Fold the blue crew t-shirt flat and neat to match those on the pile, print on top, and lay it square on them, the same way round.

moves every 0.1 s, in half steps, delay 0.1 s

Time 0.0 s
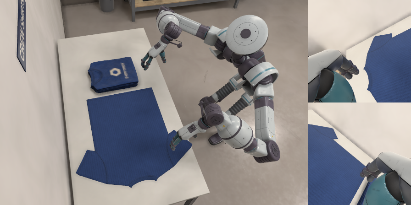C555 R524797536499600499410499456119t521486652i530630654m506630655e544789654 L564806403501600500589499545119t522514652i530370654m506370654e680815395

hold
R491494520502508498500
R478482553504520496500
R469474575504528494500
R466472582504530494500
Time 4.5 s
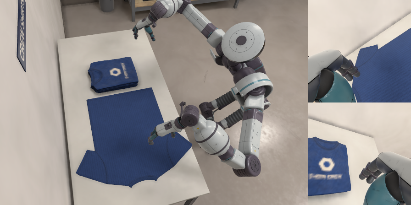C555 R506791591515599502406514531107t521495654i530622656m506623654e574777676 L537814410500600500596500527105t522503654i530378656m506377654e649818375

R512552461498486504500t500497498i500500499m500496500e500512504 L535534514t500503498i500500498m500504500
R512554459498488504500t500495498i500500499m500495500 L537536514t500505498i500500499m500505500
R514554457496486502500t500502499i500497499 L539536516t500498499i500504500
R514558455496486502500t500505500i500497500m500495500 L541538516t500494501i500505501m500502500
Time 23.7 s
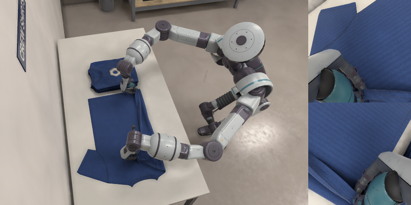C555 R491868535564575519428567479000t525554651i531573655m506567652e539801626 L498869407548586514583450525000t522444650i533430655m506433653e605829400

hold
hold
R500502500
hold
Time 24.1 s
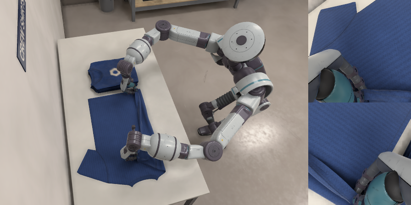C555 R491868535564575519428566479000t525554651i531573655m506567652e539801627 L498869407548587514583450525000t522444650i533430655m506433653e605829400

R500502500
hold
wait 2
R494500498 L494502498
R490502496 L488502497
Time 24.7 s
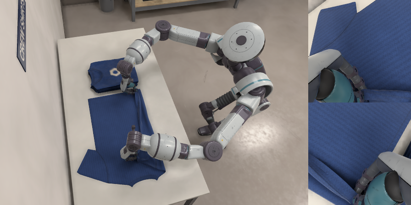C555 R491869535564575519428566479000t525554651i531573655m506567652e539801627 L498869407548587514583450525000t522444650i533430655m506433653e605829400

R486502495500500498500 L484502495
R486502497500500500500 L484502495
R488500497498500506500t500519492i498481493m500495498 L488502497498500504500t502483493i496517493m500506498
R490498496495500514500t498502499i499492497m500501500 L490498498498500510500t500499499i497507497m499500500
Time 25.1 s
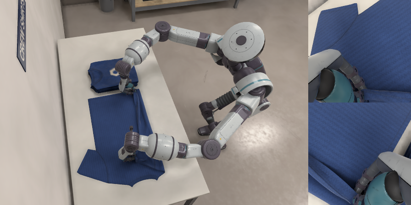C555 R488869535564575519428566479000t525554651i531573655m506567652e539802624 L495870406548587514583450525000t522444650i533430655m506433653e603828402

R492496498495500516500t497491502i500499500m500506502 L492496496497500512500t500512503i498498500m500494502
R494496498495500518500t497490503 L492496496497500512500i499500500m500496502
R492498498495500518500t497487502i500504500m500508502 L490500496497500512500t501514503i499496500m500493501
R492498496495500516500t499495501i500502500m500502501 L488502497497500512500t500506501i500498500m500498500
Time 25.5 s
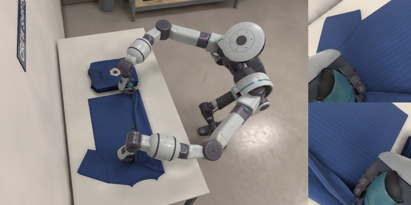C555 R486869534554582516421557477007t522545653i530572655m506573654e540801628 L493869405541591512587458526005t521454653i530429655m506429655e605829401

R492498496495500516500t500495500i500505500m500504500 L490500498497500512500t500505500i500496500m500496500
R492498498495500516500t500499500i500502500m500501500 L490498496497500512500t500500499i500499500m500499500
R492498498495500516500t500496500i500504500m500504500 L492498496497500512500t500503500i500496500m500496500
R492498496495500516500t500499500i500501500m500501500 L492498496496500510500t500501500i500498500m500498500
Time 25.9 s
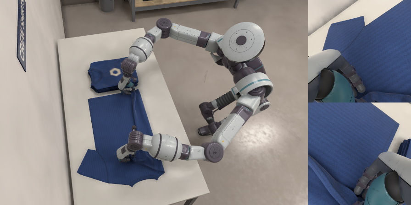C555 R484868533544589513415546475017t521539653i530576654m506577655e541801632 L490869404533594509590466526014t522459653i530425655m506425655e607831399

R492500498495500518500t500496500i500504500m500504500e507494520 L490500498496500510500t500504500i500495500m500496500
R490500498495500518500t500495500i500505500m500505500e507494520 L488500497497500512500t500507500i500494500m500494500e512502491
R484500497495500516500i500505500e505498514 L484500495497500512500t500506500e508500494
R480500491495500514500 L478498493496500510500i500497500
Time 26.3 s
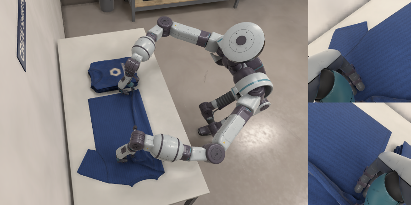C555 R481868532532594510410534474027t521534653i530581654m506582655e542800636 L487869404525597507593474527026t521465653i530419654m506419655e609832398

R476502491495500512500 L472502491498500508500
R474502491495500512500 L470502491498500510500
R472502493495500514500 L472502491496500510500
R474502493495500514500 L474502491496500510500
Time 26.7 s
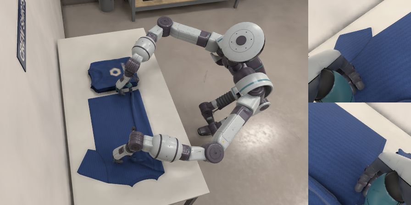C555 R476869530524597507407525472030t521533653i530583654m506583655e543800636 L481870402519598506594481527030t521467653i530417654m506417655e608832399

R476502493497500514500 L474500491496500510500
R476504493497500514500 L474500491496498510500
R474504491495500514500 L472502491496500510500
R476504493495500514500 L474502493498500510500
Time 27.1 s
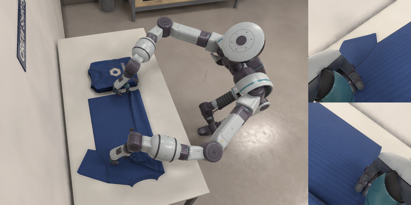C555 R470869529514599504405514472030t521533653i530583654m506583655e543801636 L475870400512599503595488528030t521467653i530417654m506417655e606833401

R484502495 L484500497498500506500
L494500498
R500498500500500502500
hold
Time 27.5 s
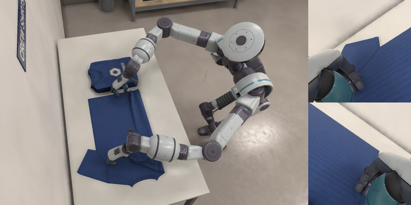C555 R467869528509600502405509472030t521533653i530583654m506583655e543803636 L472870399509600502596491528030t521467653i530417654m506417655e605833402

hold
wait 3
R500498500
hold
hold
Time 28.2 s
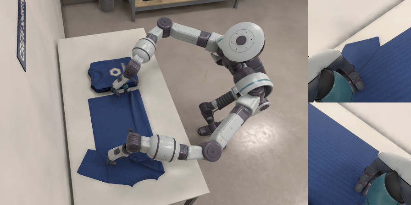C555 R467869528508600503405509472030t521533653i530583654m506583655e543802636 L472870399509600502596491528030t521467653i530417654m506417655e605833402

hold
R506490502498500502500t501501500i500499500m500499500 L508488504500500502500t500498500m500501500
R512480503498500504500t501503500m500498500 L518476507498500506500t500494499i500503499m500502499
R520470507498500508500t501504500m500499500 L530468509498500508500t500498500i500502500m500502500
R526470509498500508500t501508498i500496499m500498499 L536470510498500508500t500495499i500504499m500502499e545502468
